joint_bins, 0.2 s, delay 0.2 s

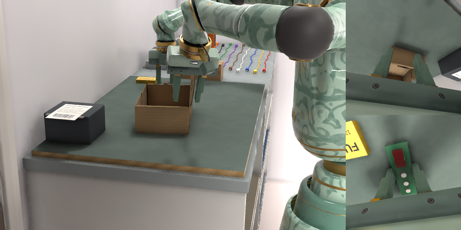R joints 108 53 -115 88 119 -80 -32, 550 -344 27, 1 4 -100, -100 5 0, 33. L joints 113 69 -98 127 121 -81 1, 443 225 153, 13 -33 -93, 98 19 7, 40. Torso joints 233. Base. Camera 380 1358 478, 8 -95 -31, -100 -9 1

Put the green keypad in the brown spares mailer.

145 130 132 131 147 103 97 69 128 128 128 128 128 128 128 93 128 128 128 128
